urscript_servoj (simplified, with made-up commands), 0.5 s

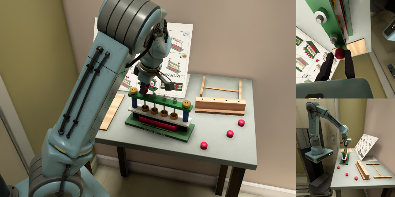R joints 24 28 50 114 -23 55 -99, 461 154 162, -11 24 -97, -92 -39 1, 31. Torso joints 523. Base. Camera -27 -457 736, 50 60 -62, 75 -66 -3
servoj([0.4104, 0.4962, 0.8716, 1.9981, -0.4034, 0.9604, -1.7199])
rq_move(146)
set_torso([0.523])
set_base([0.000, 0.000, 0.0000])

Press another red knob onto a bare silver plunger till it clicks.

servoj([0.4894, 0.4274, 0.8993, 1.9497, -0.4174, 1.0926, -1.8264])
set_base([0.000, 0.000, 0.0001])
